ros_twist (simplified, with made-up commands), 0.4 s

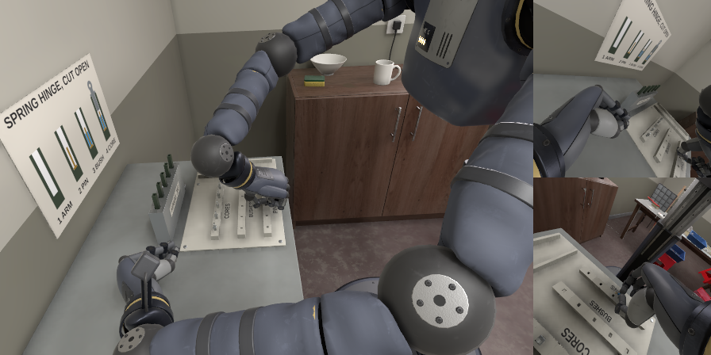R 407 -18 22, 0 -19 -98, -97 -26 5, 0, tips 18 38 106, 19 52 108, 7 44 65, -10 42 58, -22 41 53. L 592 139 68, -37 -86 -34, -92 40 0, 0, tips 13 -40 123, 21 -48 125, 4 -49 125, -12 -51 122, -28 -53 110. Base. Camera 436 547 499, -4 -81 -58, -100 7 -3

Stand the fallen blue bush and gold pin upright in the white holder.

right_twist: {linear: {x: 0.000, y: -0.001, z: 0.035}, angular: {x: 0.00, y: 0.00, z: 0.00}}
right_gripper: {position: 0.000}
right_thumb: {thumb_x: 0.000, thumb_y: 0.000, thumb_z: 0.000}
right_index: {index_x: 0.000, index_y: 0.000, index_z: 0.000}
right_middle: {middle_x: 0.000, middle_y: 0.000, middle_z: 0.005}
right_ring: {ring_x: 0.000, ring_y: 0.001, ring_z: 0.002}
right_little: {little_x: 0.001, little_y: 0.000, little_z: 0.004}
left_twist: {linear: {x: 0.000, y: 0.000, z: 0.000}, angular: {x: 0.00, y: 0.00, z: 0.00}}
left_gripper: {position: 0.000}
left_thumb: {thumb_x: 0.000, thumb_y: 0.000, thumb_z: 0.000}
left_index: {index_x: 0.000, index_y: 0.000, index_z: 0.000}
left_middle: {middle_x: 0.000, middle_y: 0.000, middle_z: 0.000}
left_ring: {ring_x: 0.000, ring_y: 0.000, ring_z: 0.000}
left_little: {little_x: 0.000, little_y: 0.000, little_z: 0.000}
cmd_vel: {linear: {x: 0.000, y: 0.000}, angular: {z: 0.000}}
